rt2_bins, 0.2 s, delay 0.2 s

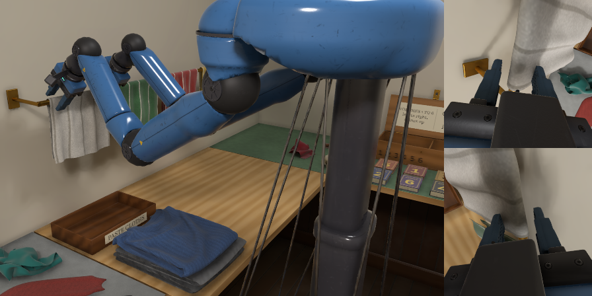R 760 -61 476, 71 0 -70, 70 0 71, 45. L 761 118 475, 71 0 -71, -71 0 -71, 46. Base. Camera -336 912 769, 50 -80 -33, -84 -54 2

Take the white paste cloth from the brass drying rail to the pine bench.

0 128 128 128 128 128 128 146 128 128 128 128 129 128 144 128 128 128
